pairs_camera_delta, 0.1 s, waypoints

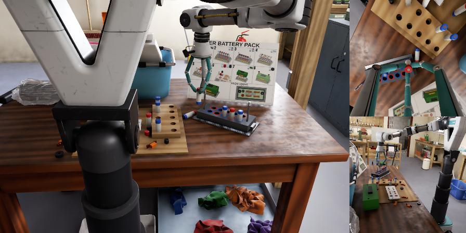R 102 -108 1157, 0 88 48, -18 -47 87, 15, tips 0 -11 199, 12 8 199, -13 8 199. Base. Camera 596, 0 -88 -47

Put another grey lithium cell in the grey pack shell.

position x=+76 y=+18 z=-8 rotation rx=-0.2 ry=-0.3 rz=-0.4 grip=-2 thumb thumb_x=+0 thumb_y=+18 thumb_z=-7 index index_x=-26 index_y=-13 index_z=-12 middle middle_x=+26 middle_y=-16 middle_z=-12 | base forward=+0 left=+0 turn_left=+0.0
